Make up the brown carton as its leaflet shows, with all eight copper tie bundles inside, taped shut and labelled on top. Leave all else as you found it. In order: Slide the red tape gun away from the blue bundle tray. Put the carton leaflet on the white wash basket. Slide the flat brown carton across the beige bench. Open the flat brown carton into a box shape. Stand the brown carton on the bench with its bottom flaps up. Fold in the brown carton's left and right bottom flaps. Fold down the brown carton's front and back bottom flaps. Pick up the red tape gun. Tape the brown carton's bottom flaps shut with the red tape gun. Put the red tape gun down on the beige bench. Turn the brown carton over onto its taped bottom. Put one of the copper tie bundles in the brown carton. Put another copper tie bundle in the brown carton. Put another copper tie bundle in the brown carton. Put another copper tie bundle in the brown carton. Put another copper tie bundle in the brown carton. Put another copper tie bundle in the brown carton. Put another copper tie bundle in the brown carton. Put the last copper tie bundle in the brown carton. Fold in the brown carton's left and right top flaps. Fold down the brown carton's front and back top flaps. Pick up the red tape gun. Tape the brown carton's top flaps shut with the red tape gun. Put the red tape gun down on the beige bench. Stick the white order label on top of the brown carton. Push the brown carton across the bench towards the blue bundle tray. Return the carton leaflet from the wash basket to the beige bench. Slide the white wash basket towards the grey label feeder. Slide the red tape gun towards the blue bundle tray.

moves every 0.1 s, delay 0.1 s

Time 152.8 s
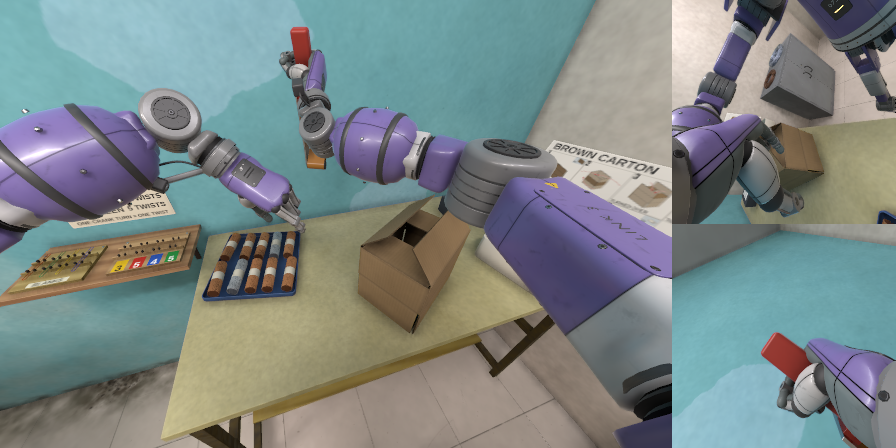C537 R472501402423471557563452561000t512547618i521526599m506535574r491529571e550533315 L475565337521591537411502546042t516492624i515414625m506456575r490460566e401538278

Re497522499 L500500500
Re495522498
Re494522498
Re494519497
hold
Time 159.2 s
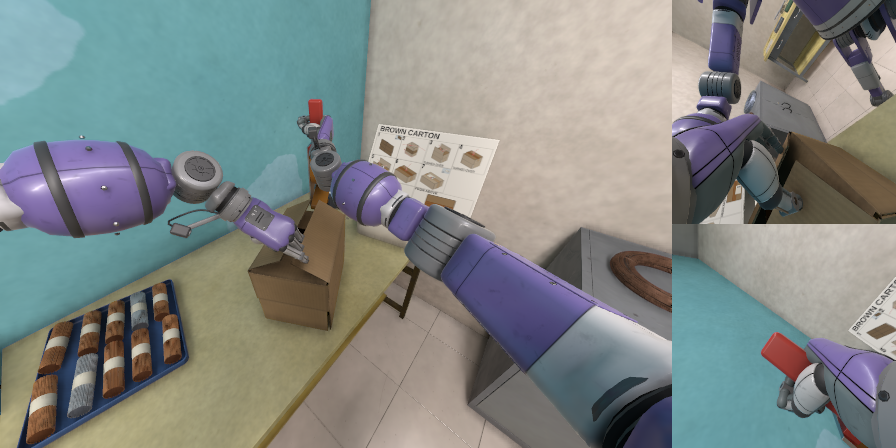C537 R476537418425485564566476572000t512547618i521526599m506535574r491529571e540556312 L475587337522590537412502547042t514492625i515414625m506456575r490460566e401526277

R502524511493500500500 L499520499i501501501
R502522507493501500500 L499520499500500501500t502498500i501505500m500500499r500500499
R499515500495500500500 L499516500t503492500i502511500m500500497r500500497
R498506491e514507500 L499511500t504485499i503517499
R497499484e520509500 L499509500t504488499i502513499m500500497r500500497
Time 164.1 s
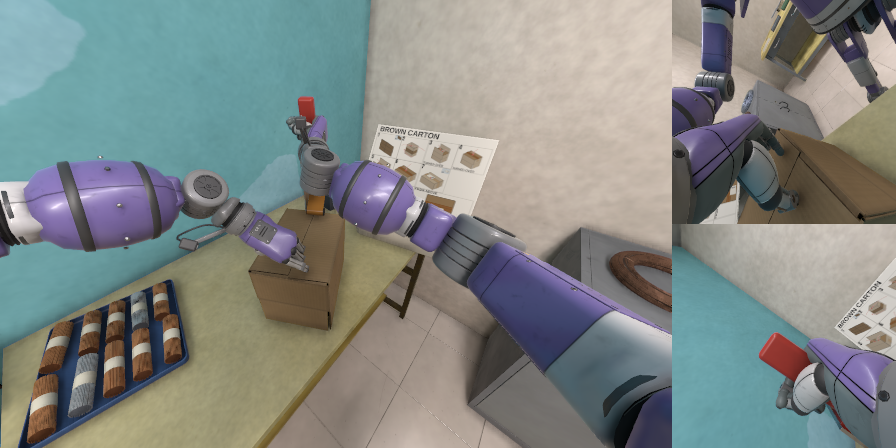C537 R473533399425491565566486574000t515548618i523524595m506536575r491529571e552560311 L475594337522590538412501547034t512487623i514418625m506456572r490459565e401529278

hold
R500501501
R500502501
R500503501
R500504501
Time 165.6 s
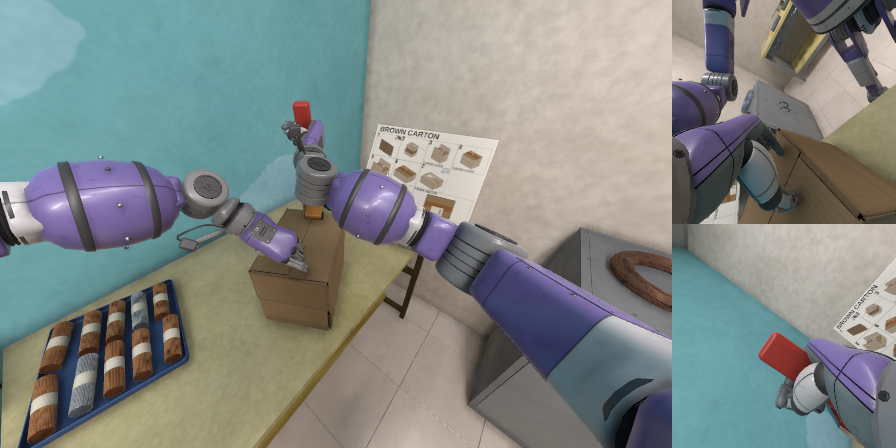C537 R471534391425491565566484574000t516548618i524523595m506536575r491529571e554563310 L475594337522590538412501547034t512487623i514418625m506456572r490459565e401530279

R497503490499500500500i501494489
R498503495
hold
hold
hold
L490495502t503505501m500500501r500500501
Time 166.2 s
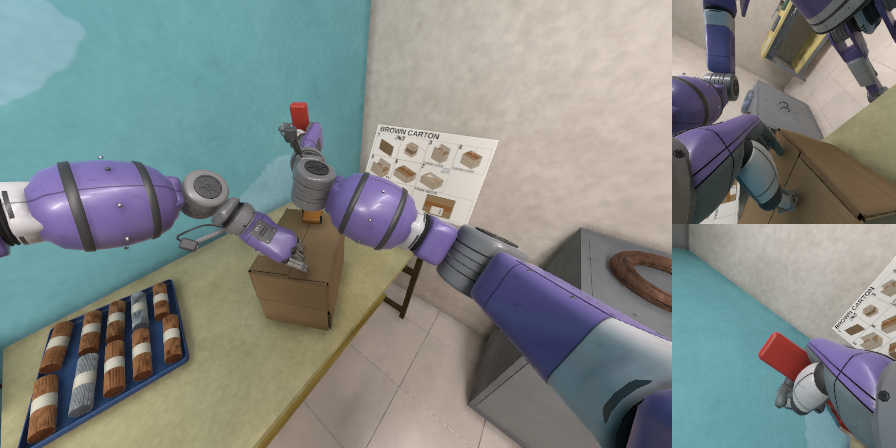C537 R470534388425492565566485574000t516548619i525523594m506536575r491529571e554564310 L475594337522590538412501547034t512487623i514418625m506456572r490459565e401530279

L480483506t503506501i501496501
L467478511499499500500t502506500i500496500m500500501e492491492
L458484514t501504500i500497500m500500501e493494492
L452491517499499501500
L455493520498499501500
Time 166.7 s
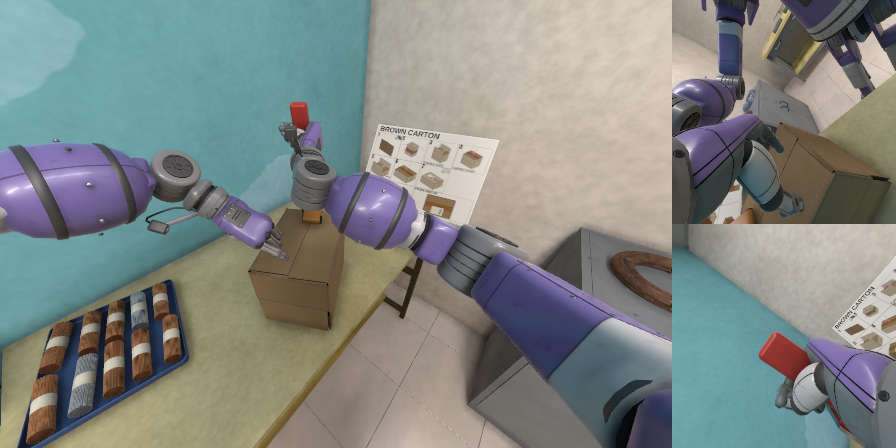C537 R470534388425492565566485574000t516548619i525523594m506536575r491529571e554564310 L461587341521591536412502547045t515494624i515412625m506456574r490459565e398527275

L462496524497498502500e508511509
L472498527497498502500e516510516
L485499519
hold
hold
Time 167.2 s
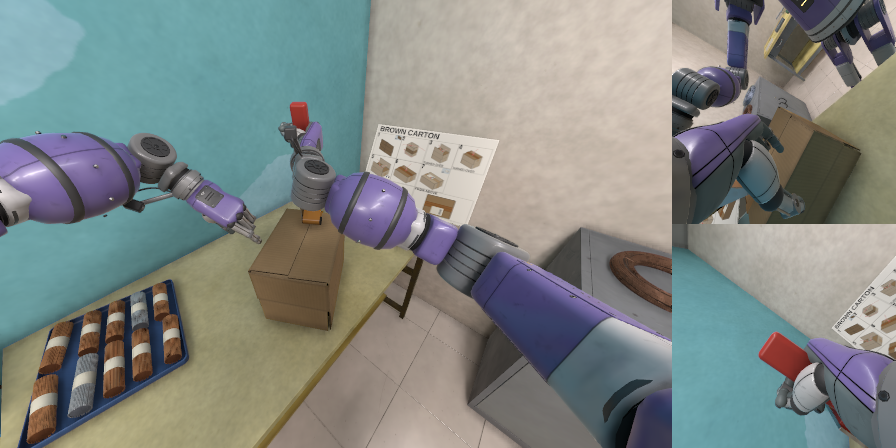C537 R470534388425492565566485574000t516548619i525523594m506536575r491529571e554564309 L446585351519592533411502545046t515495624i515412625m506456574r490459565e402531279

L500501500
hold
hold
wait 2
L501501500
hold
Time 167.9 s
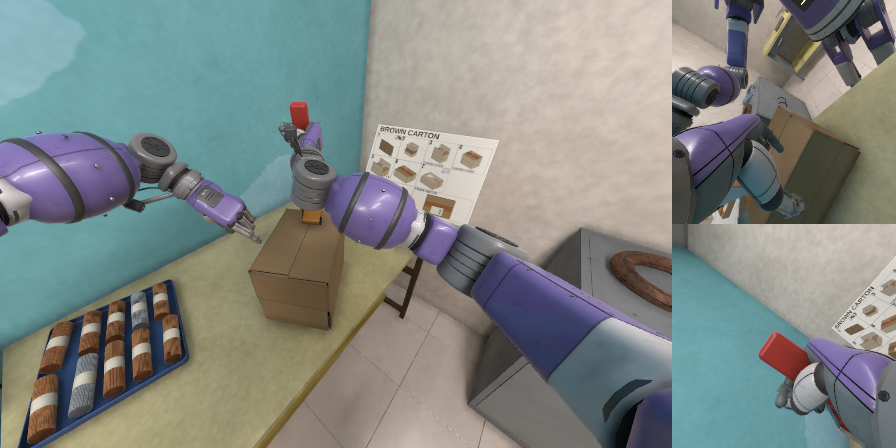C537 R470534388425492565566485574000t516548619i525523594m506536575r491529571e554564310 L446585352518592534411501545046t515495624i515412625m506456574r490459565e402531279

hold
hold
R499502495
R496502485502500500500
R495502477503500500500
R494501474503500501500
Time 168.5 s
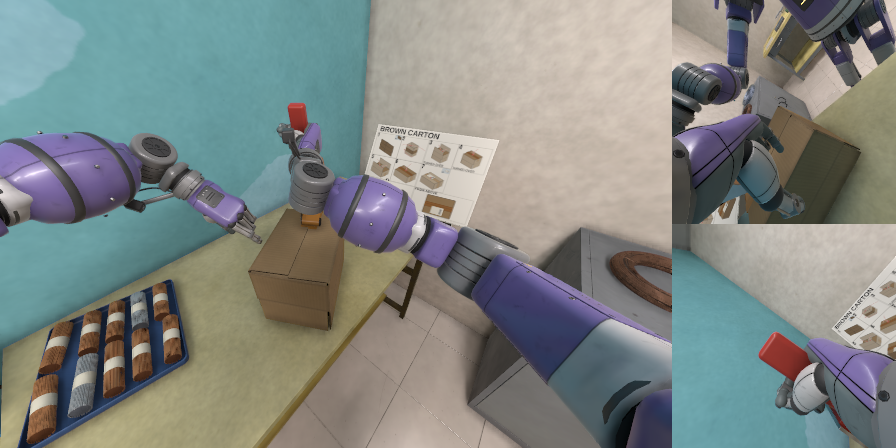C537 R469534384425491565566484574000t516548619i525523594m506536575r491529571e554564309 L446585352518592534411501545046t515495624i515412625m506456574r490459565e402531279

R494501473503500501500
R494502473503500500500
R494502474503500500500
R494502473503500500500
R494501474503500500500
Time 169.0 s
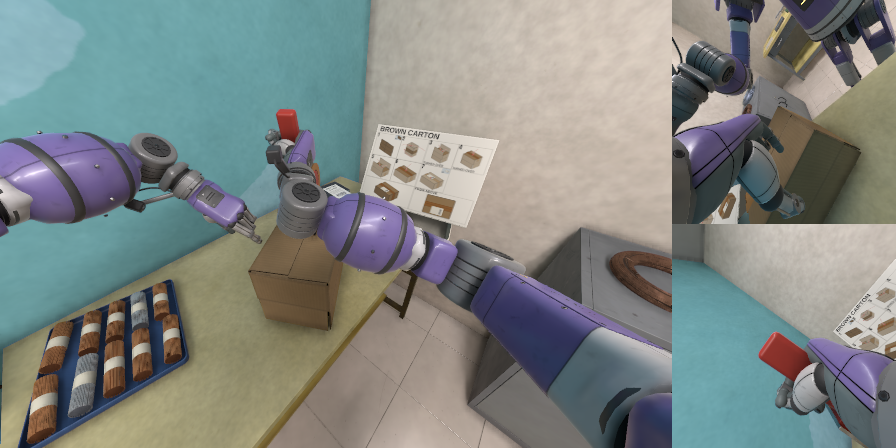C537 R467533370425488565566480573000t517548619i525523594m506536575r491529571e554569307 L446585352518592534411501545046t515495624i515412625m506456574r490459565e402531279

R494502474
R494502473502499500500
R495502474502499500500
R495502473503499500500
R494502473503500500500
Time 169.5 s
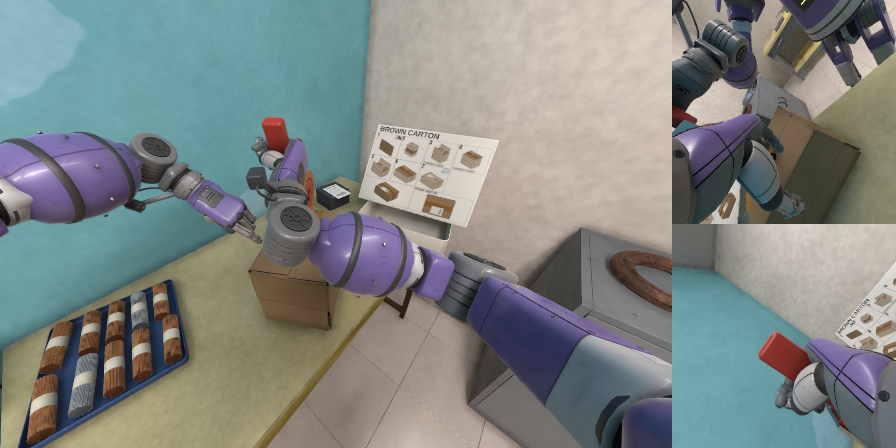C537 R464533357424486563565477572000t517548619i525523594m506536575r491529571e553573305 L446585352518592534411501545046t515495624i515412625m506456574r490459565e402531279

R494502474502500500500
R494503474502500500500
R495503474502499500500
R495503473502499500500
R495503473502500500500
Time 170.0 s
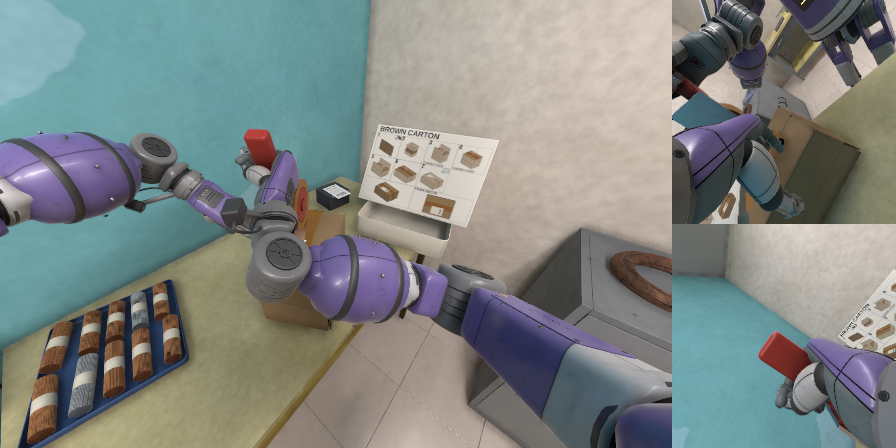C537 R462534343423483562564473572000t517548619i525523594m506536575r491529572e550577303 L446585352518592534411501545046t515495624i515412625m506456574r490459565e403531279

R494503473502500500500
R494503474502500500500t519519490i501494490
R494503474502499500500i502494489
R495504474
R495504474501499500500
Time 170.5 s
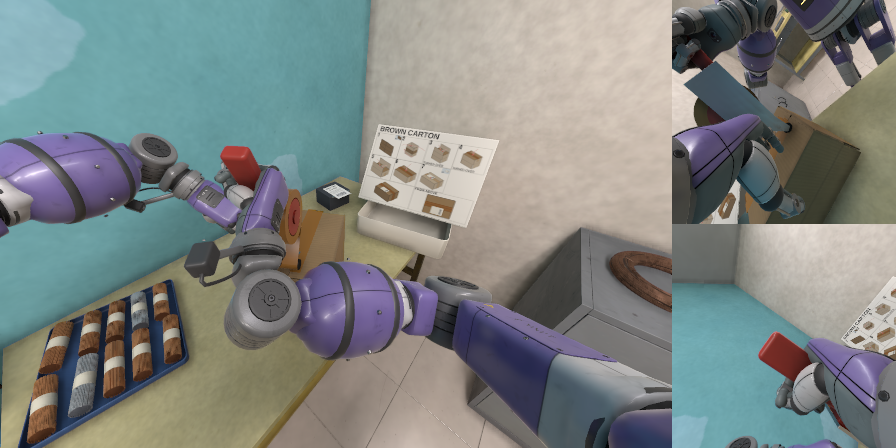C537 R459534330423481561564468570000t517548619i525523593m506536575r491529572e546581300 L446585352518592534411501545046t515495624i515412625m506456574r490459565e403531279

R495504479501500500500
R497503489i502494489
hold
hold
hold
R499503490502500500500 L501500505499500501500
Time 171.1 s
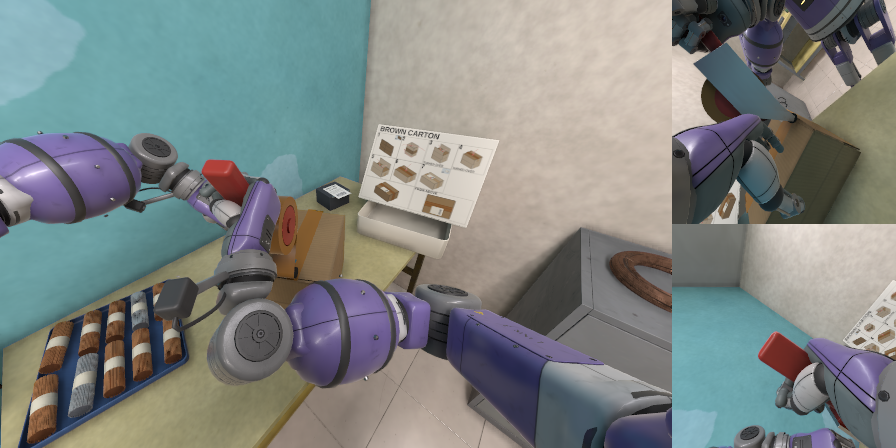C537 R457535323423480560563466570000t517548619i525523593m506536575r491529572e543584298 L446585352518592534411501545046t515495624i515412625m506456574r490459565e403531279

R498505479506500500500e497504497 L502500511498499501500
R498506473507500500500e496505496 L503500515498499501500
R498506473508499500500e496506495 L503500514498498501500e517508513
R497502471509499499500e495505495 L504499513
R496505470510499498500t519519490e496504496 L507501511498499501500
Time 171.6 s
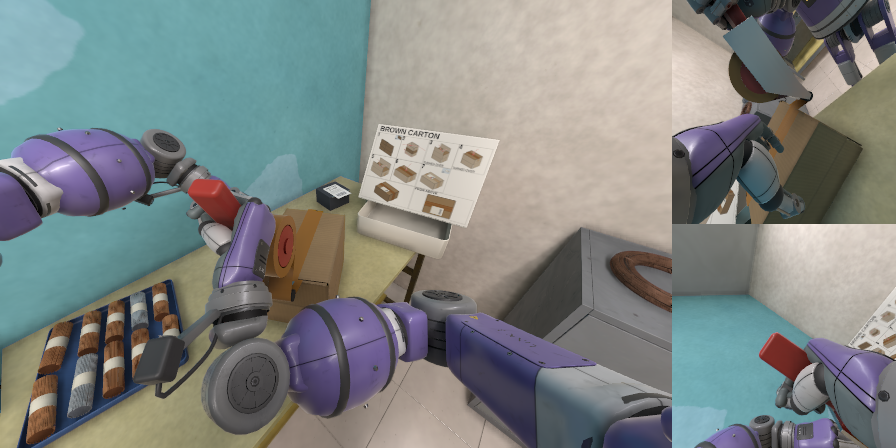C537 R457537313422475558563460567000t517548619i525523593m506536575r491528571e542585296 L447585356516594531410501543046t515495624i515412625m506456574r490459565e409532284

R495511466515500498500e498504495 L518501506
R494520461520500497500e500505495 L532502500
R493528456524500496500e500506494 L543502495500499500500
R492531454525500496500e498506495 L548502492
R492532455526500496500e496504495 L549502491
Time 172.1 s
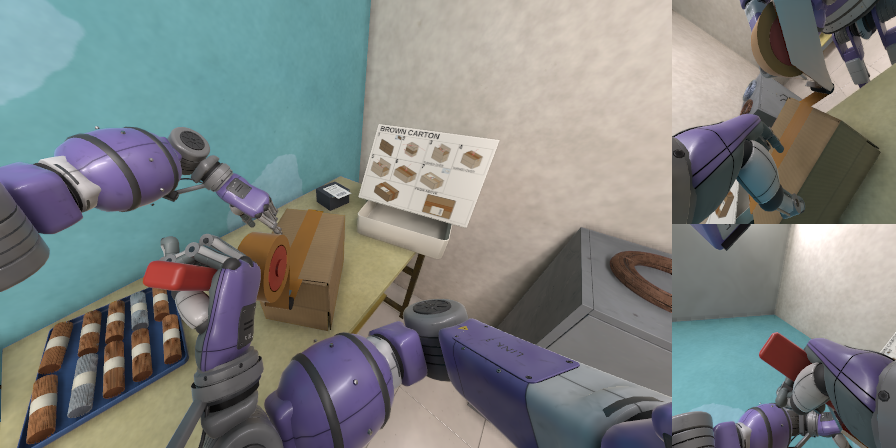C537 R455542296421465551561443555000t517548619i525523593m506536575r491528571e540589293 L456585359515594530409501543046t515495624i515412625m506456574r490459565e415533288

R493532458526499495500e498507492 L547505491
R495528469522499496500e503509491 L533510494
R497525481517500496500 L518516496
R497522490513500497500 L507521498
R498520496511500497500 L502521499
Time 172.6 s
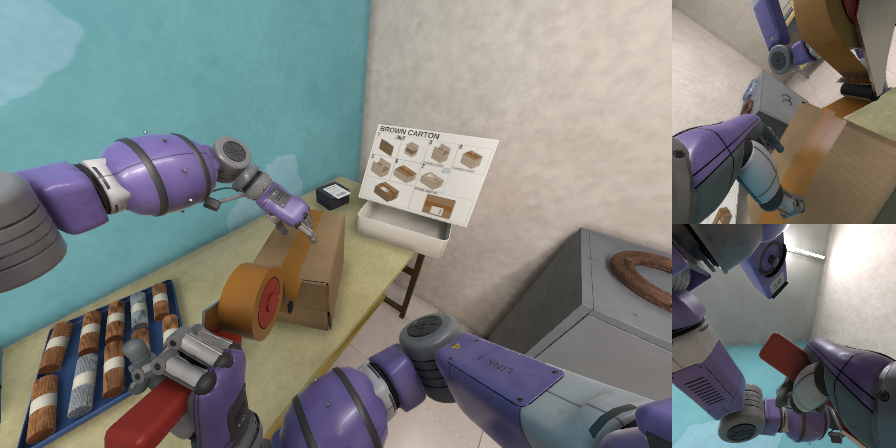C537 R451558275419451533557422526000t517548619i525523593m506536575r492528571e539593289 L478589355515594530409501542046t515495624i515412625m506456574r490459565e418533290

R500515504508500498500 L500515500
R502509511 L499510500t501499500
R502501516
R501495517
R500489516 Lt503498501
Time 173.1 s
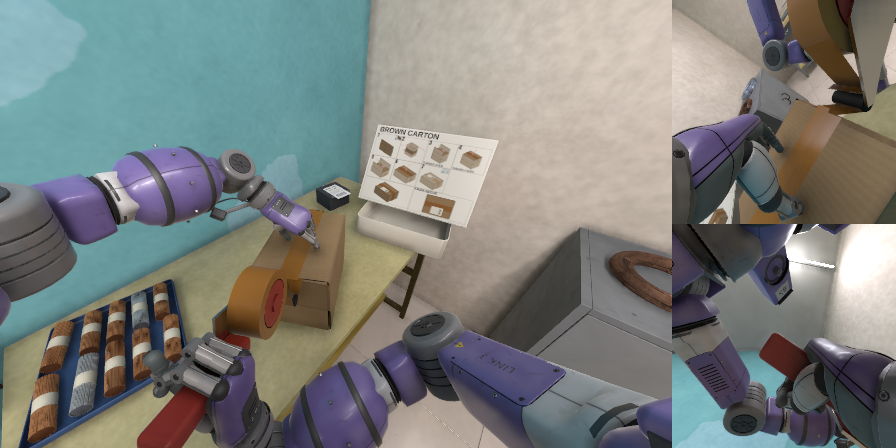C537 R452565278418450528556419518000t517548619i525523593m506536575r492528571e541592291 L478594355515594531409501541047t513496624i514411625m506456574r490459565e418536290

R500486514502500499500e503488512 Lt504498501
R500485513
R500485514502500499500 Lt505498501
R501485515
R501485515 Li502501501
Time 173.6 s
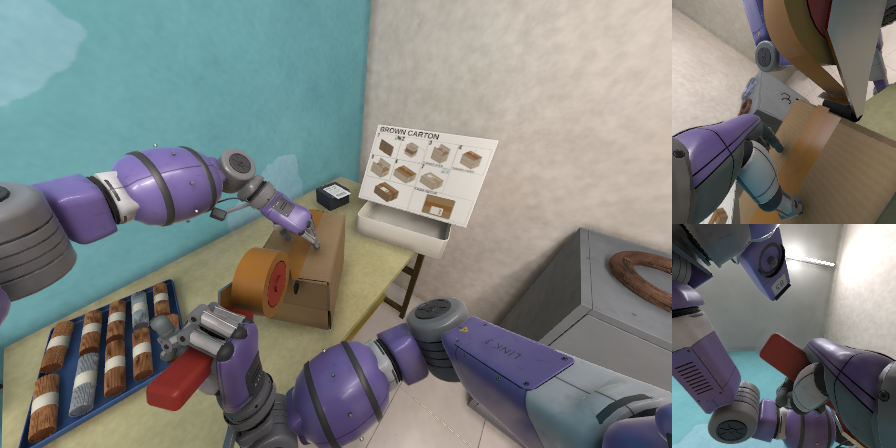C537 R452559284418450528556419518000t517548619i525523593m506536575r492528570e543588295 L478594355515594531409501541046t513495624i514411625m506456574r490459565e418536290

R501485515 Lt506498501
R500487513
R500492510t519519490 Lt503496500i501504500
R500498506 Lt503488500i501512500m500500498r500500498
R500501503 Lt503479499i502521499m500500497r500500497
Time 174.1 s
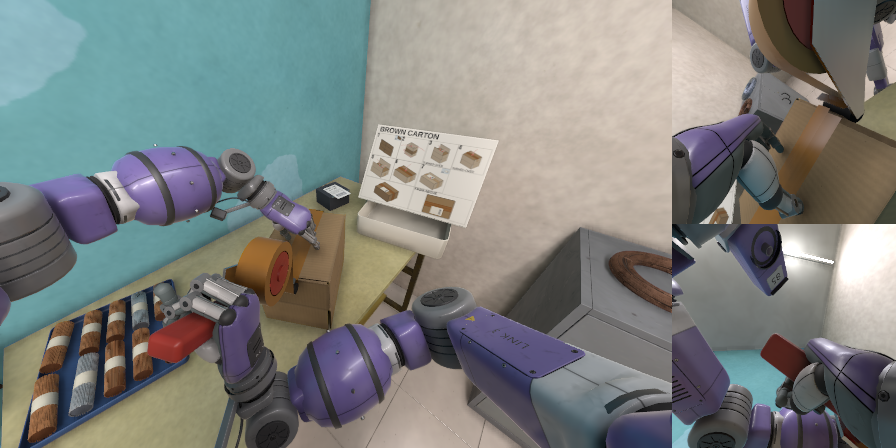C537 R452553290419450529556420519000t517548619i525523593m506536575r492528570e545585297 L478594356515594531409501541046t513495625i515412626m506456574r490459565e418536290

Lt504476498i503524498m500500497
Lt504483499i502516499m500500497r500500497
Lt503496500i501504500m500500497r500500497
Lt503504501i501497501m500500497
R500499503504500498500 Lt503507501i501495501m500500497r500499497
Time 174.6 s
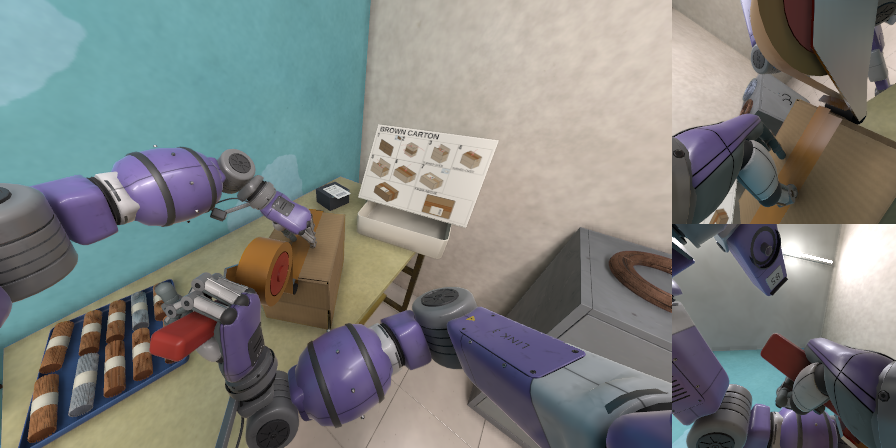C537 R452553290419450529556420519000t517548619i525523593m506536575r492528571e545585297 L479594355516594531409502542024t512480624i515425625m506456569r490459561e418536290

R500498504506500498500 Lt503509501i501493500m500500497
R500498505508500498500 Lt503511501i501492500r500499499
R501498506508500498500e503489510 Lt503512501i501491500m500500501r500500501
R501499506507500497500e503490509 Lt503512501i500492501m500500503r500501503
R500501505e503492506 Lm500500503r500501503
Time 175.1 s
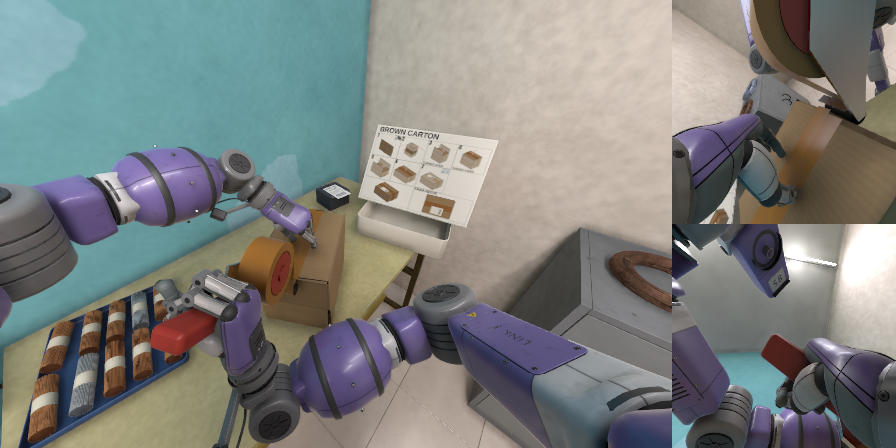C537 R452553291418449527556419516000t517548619i525523593m506536576r492528571e545584299 L479594355516594531409502542027t512481624i515422625m506456566r490458559e418536290

R500503503e502495503 Lt504510501i501492501m500500503r500501503
R500502503505500498500t520519490e501495503 Lt504508500m500500503r500500502
Lr500500502
Li501494500m500500502
Lr500500501
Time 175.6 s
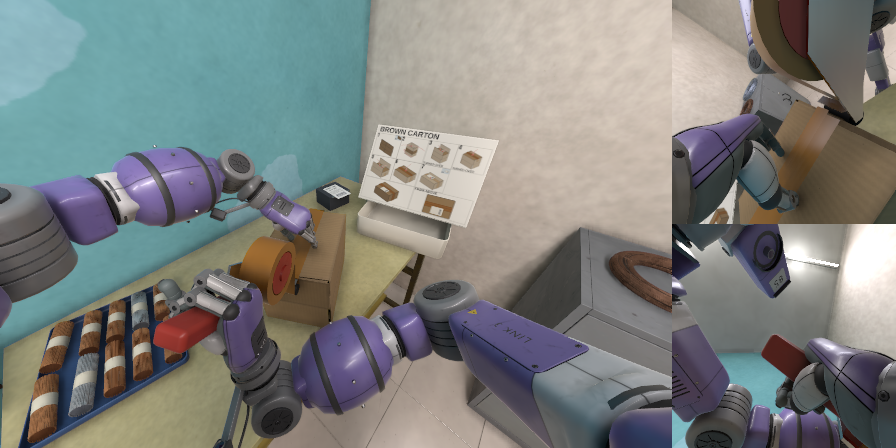C537 R452553291418449526556418514000t517548619i525523592m506536576r492528571e545583299 L479594356516594531409502541035t511488624i514419626m506456571r490459563e418536290

R500501502 Lt504505501i501494500r500500501
R500505502
R500510503 Lm500500501
R500512503 Lr500500501
R500513503506499498500
R500512503
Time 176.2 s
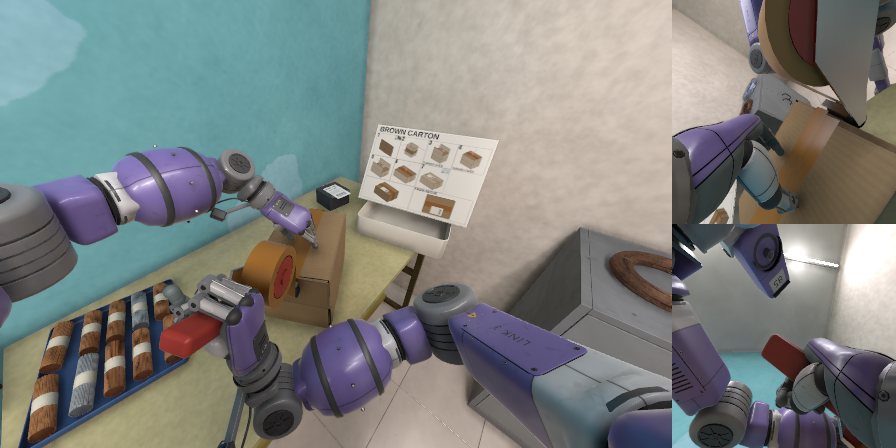C537 R452556291418449526555418514000t517548619i525523592m506536576r492528571e545584298 L479594355516594531409502542037t511489624i513417626m506457573r490459564e418536290

R500512503
R500507503 Lt505505500
hold
hold
L500501501500500500500
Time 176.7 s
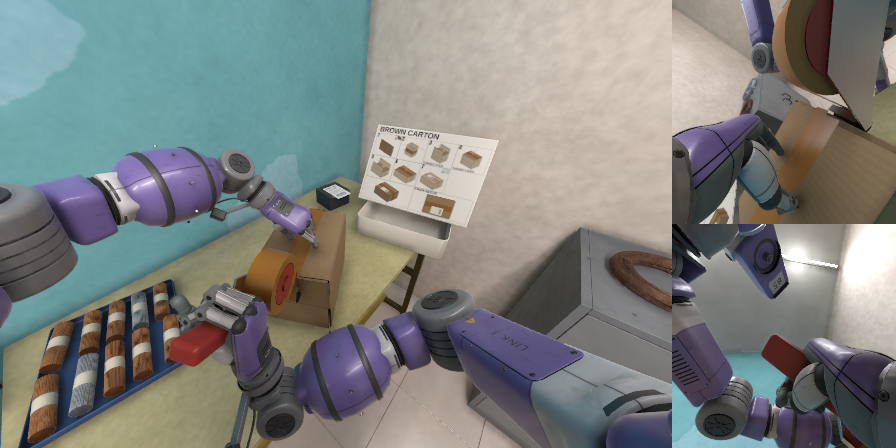C537 R452561291418449526555418514000t517548619i525523592m506536576r492528571e545586297 L479594356516594531409502542037t510489624i513417625m506457573r490459565e418536290

hold
hold
Rt519519490
Rt520519490
L500500500500500500500
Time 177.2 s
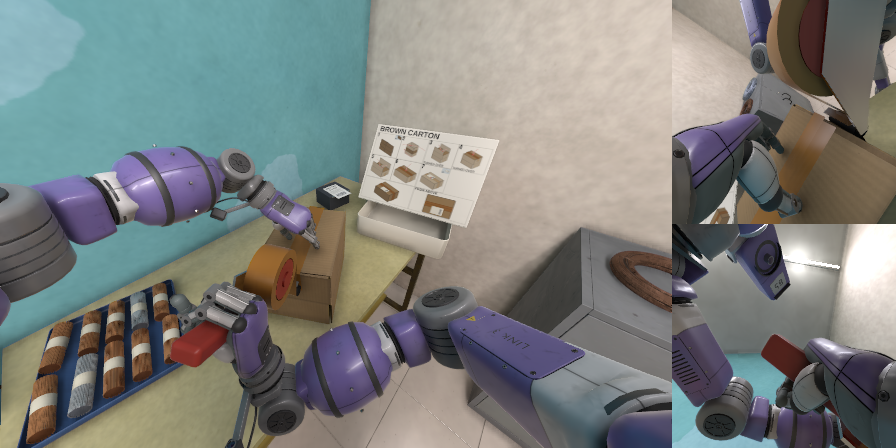C537 R453560291418449524555417512000t517548619i525523592m506536576r492528571e545585297 L479593355516594531409501542044t513494624i514413626m506457573r490459565e418536290

hold
R500500500502500499500
hold
R499500500502500499500
R498501494 Li500499500
R497502484500500499500 Lt500502500i500498500m500500501
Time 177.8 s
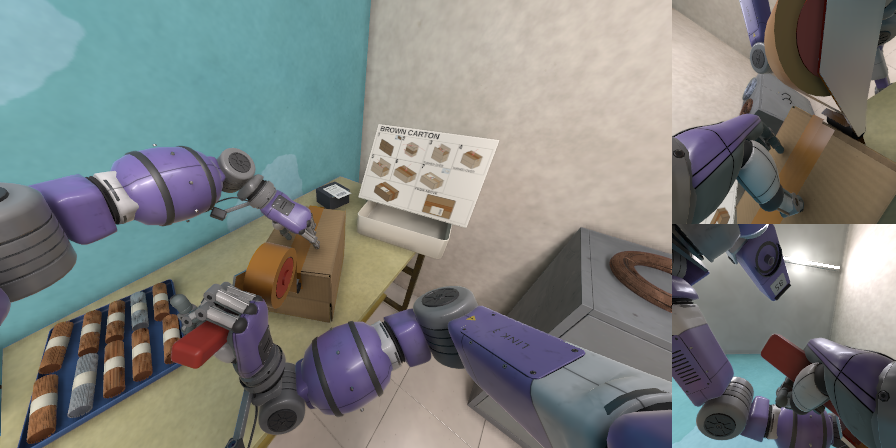C537 R453561291418449524555417512000t517547619i525523592m506536576r492528571e545585297 L479593356516594531409501542044t515494624i515413626m506457573r490459565e418536290

R495503475498500499500 Lt500503500i500496500r500500501
R494503472497500500500 Lt500504500m500500501
R495498475497500500500e490510490
R496490480497499500500e492506494
R498476491496499500500e496499501 L499502500
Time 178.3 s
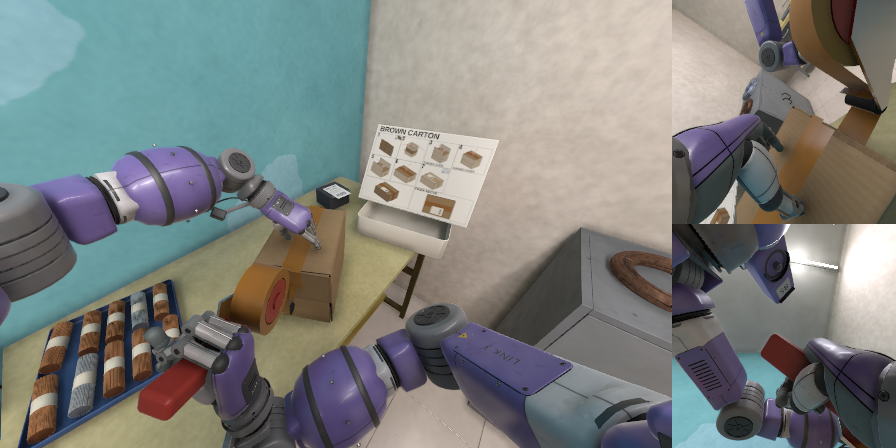C537 R450562280418449527556418516000t517547619i525523592m506536576r492528571e542591292 L479593355516594531409501542049t514497624i515409626m506457574r490459566e418536290

R501460502494500500500e499493507 L498504499499500501500
R503450513492500500500e501488511 L498499498498501501500
R504448522490500500500e501487512 L499487499t502502500
R504450527489500501500e500487512 L500474500t502501500
R505451529488500501500e498487511 L500467500
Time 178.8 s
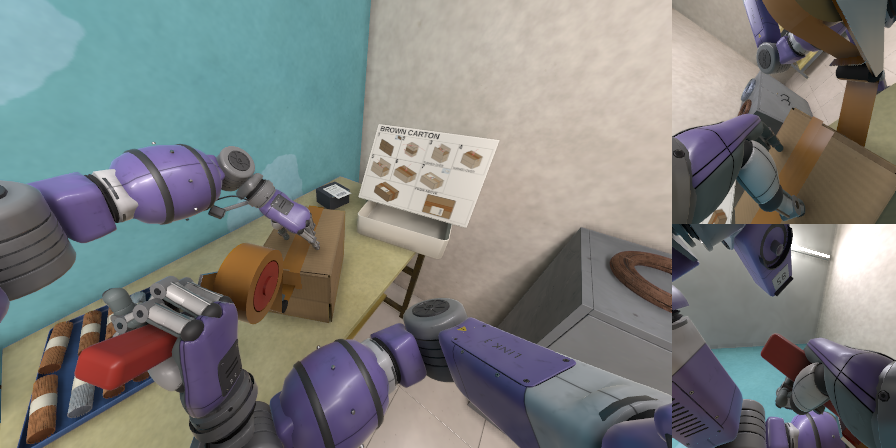C537 R451544281419451532557422526000t517547619i525523592m506536576r491528571e541588294 L478593355515594530409501542050t514497624i515409626m506457574r490459566e418535290

R505461523490499501500e497489508 L500473499t500499500
R503479512e498494504 L500486499
R501494504499500499500e499498501 Lt499500500
Re499499500
hold
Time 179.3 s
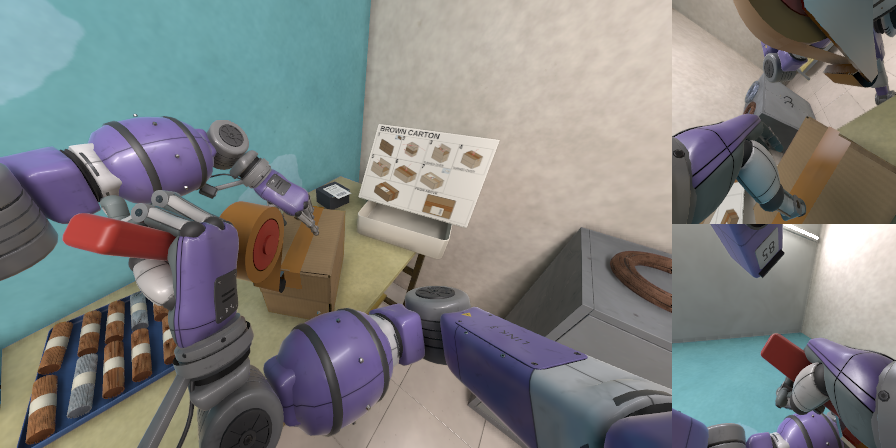C537 R453527292420455539558429539000t517547619i525523592m506536576r491528571e540584297 L478581355515594530409501542050t515498624i515409626m506457574r490459566e418529289

hold
R495522496505495494500e513497503
R490544492510490488500e524494505
R489555488513486484500e528491507
R491554484514484482500e525487509
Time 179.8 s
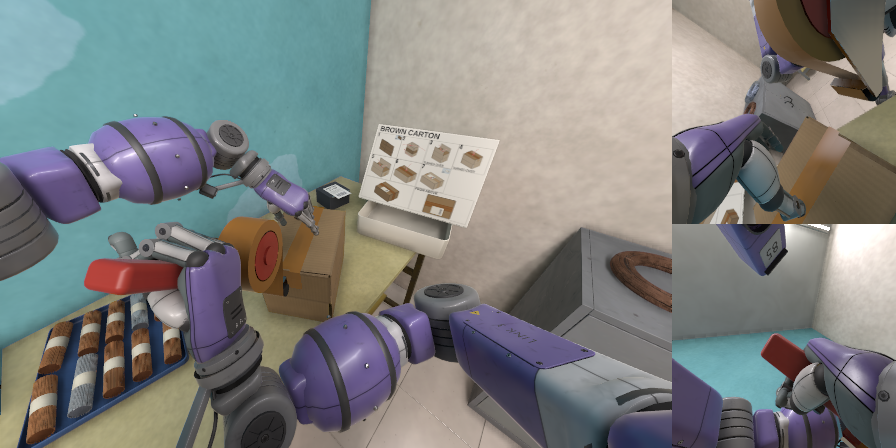C537 R450538289413461529548420537000t517547619i525523592m506536576r491528571e545584298 L478581355515594530409501542050t515498624i515409626m506457574r490459566e418529289

R494552480515484481500e522484510
R496549476516483480500e518481511
R499547472517482479500e514478512
R500546469517481479500e509476513
R501545467517481479500e503475513
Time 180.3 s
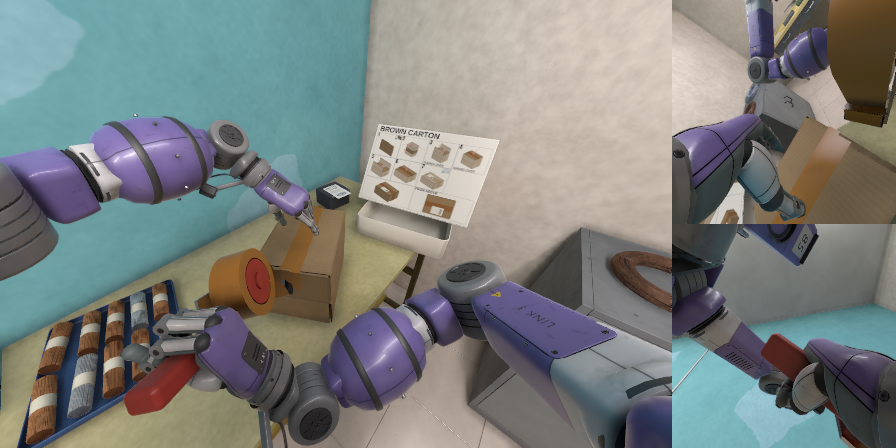C537 R447565276401488494510403523000t517547619i525523592m506536576r491528571e555576303 L478581355515594530409501542050t515498624i515409626m506457574r490459566e418529289

R500544466518481478500e496475513
R500544467518481479500e490475513
R499544467518481479500e482475512
R499543466518481479500e477477510
R499543465518481478500e478486506
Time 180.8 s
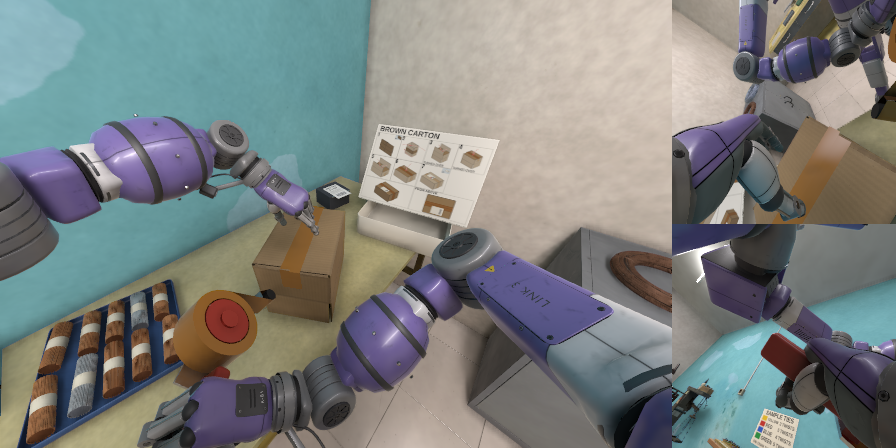C537 R447590258411529465472404492000t517547620i525523592m506536576r491528571e553566309 L478581355515594530409501542050t515498624i515409626m506457574r490459566e418529289

R499543466518481479500e479495502
R498544465518481479500e475499499
R497544465518481479500e466498498
R497543464518481480500e455494496 L500500500
R497544464518481480500e443488493
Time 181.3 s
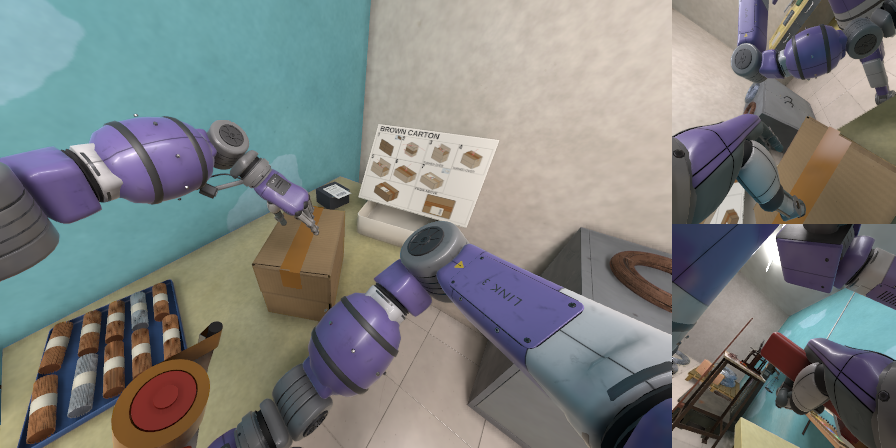C537 R447615239442567454450426455000t517547620i525523592m506536576r491528572e540563310 L478581355515594530409501542050t515498624i515409626m506457574r490459566e418529289

R497542466518482481500t517519490e438485487
R499527479512489488500t520519490e458489489
R500509492506496495500e483495495
Re498498500
Re501500501
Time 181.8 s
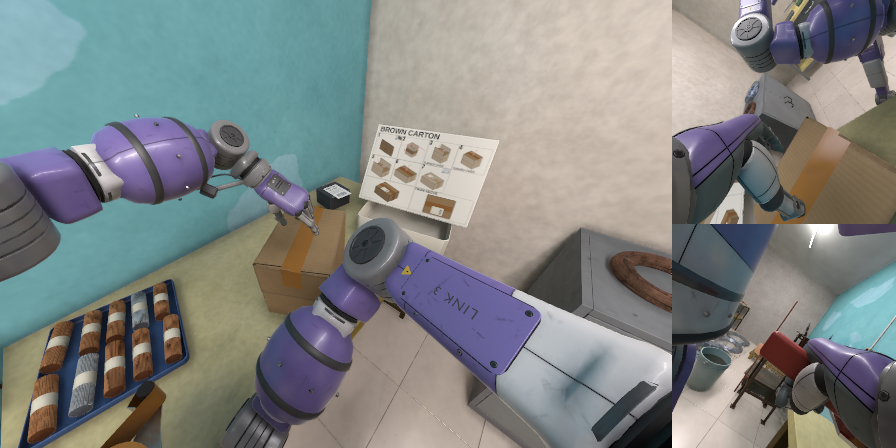C537 R448630228469586458447448433000t517547620i525523592m506536576r491529572e518558306 L478581355515594530409501542050t515498624i515409626m506457574r490459566e418529289

hold
hold
hold
hold
hold
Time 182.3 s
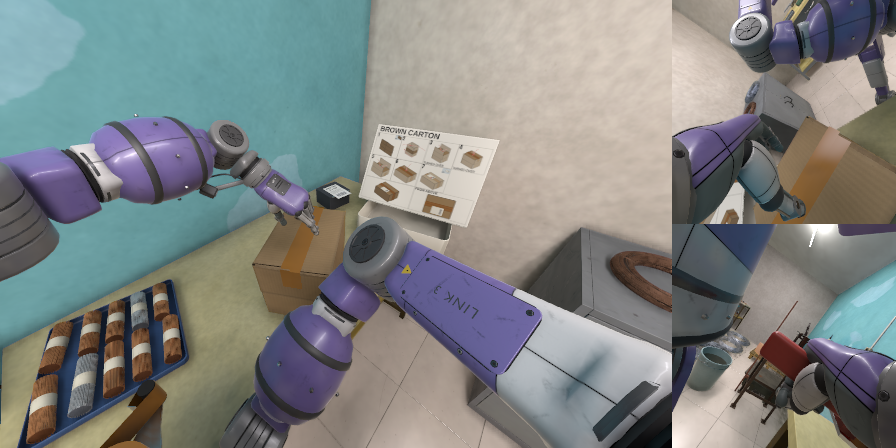C537 R448630228469586459447448433000t517547620i525523592m506536576r491529572e518558306 L478581355515594530409501542050t515498624i515409626m506457574r490459566e418529289

Re509509500
hold
Re513514500
hold
Re512513499
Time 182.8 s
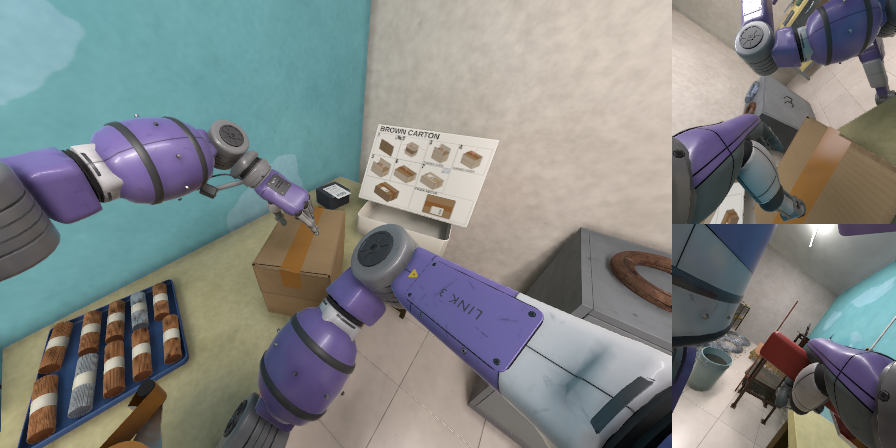C537 R448630228469586458447448433000t517547620i525523592m506536576r491529572e521561306 L478581355515594530409501542050t515498624i515409626m506457574r490459566e418529289

hold
hold
R500499500e509511498
Re512515498
hold
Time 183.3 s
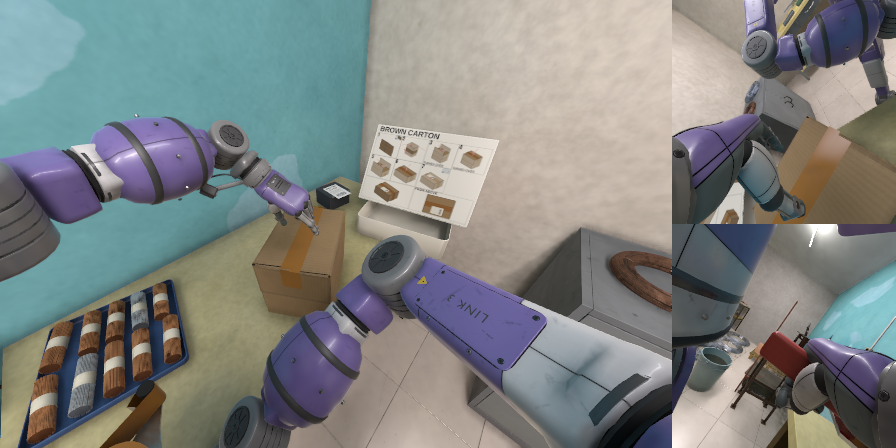C537 R448630228469586458447448433000t517547620i525523592m506536576r491529572e525566305 L478581355515594530409501542050t515498624i515409626m506457574r490459566e418529289

hold
Re510511496
hold
Re514517494
hold
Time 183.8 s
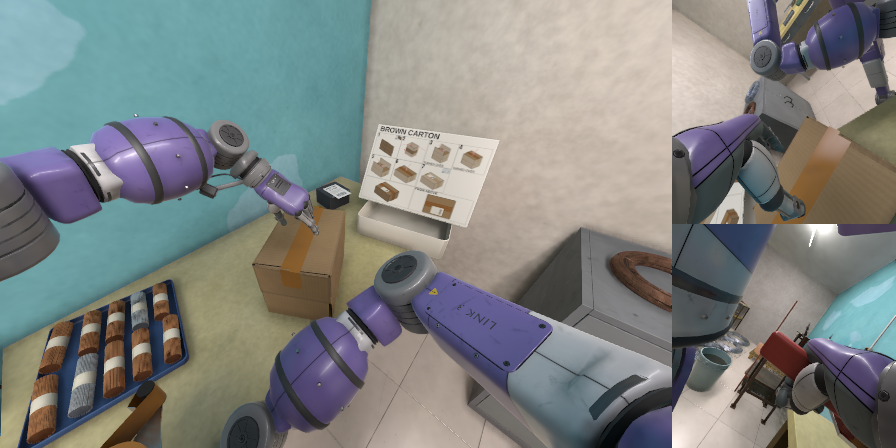C537 R448630228469586458447448433000t517547620i525523592m506536576r491529572e530572303 L478581355515594530409501542050t515498624i515409626m506457574r490459566e418529289

R500499500501500502500e515519491
R499499501e513516492
Re508509495
Re501500501
Re500497502
